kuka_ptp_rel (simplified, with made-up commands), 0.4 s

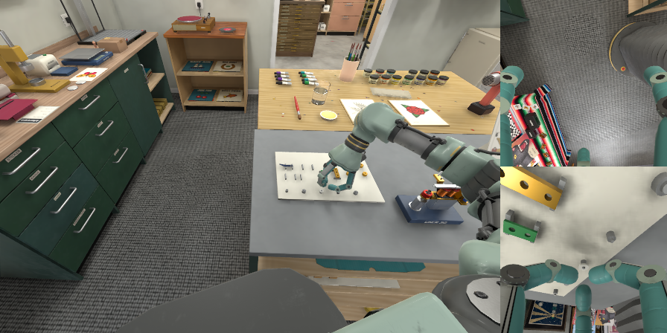R joints 52 66 -55 88 134 -105 -110, 443 -391 37, -8 41 -91, -93 30 22, 14, tips 0 -16 132, 13 8 133, -13 7 132. L joints 3 135 5 100 -79 109 -115, 336 443 398, 0 0 -100, 0 -100 0, 142, tips 0 82 147, 71 -41 147, -71 -41 147. Torso joints 409. Base. Head -18 45. Camera 102 -26 566, 67 -22 -71, -31 -95 0

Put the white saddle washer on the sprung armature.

R: PTP_REL {A1 4.41, A2 -1.59, A3 -5.82, A4 13.71, A5 -14.52, A6 -5.27, A7 19.21}
R: GRIP(14.7)
L: PTP_REL {A1 -0.07, A2 0.04, A3 0.07, A4 -0.01, A5 0.03, A6 -0.02, A7 0.05}
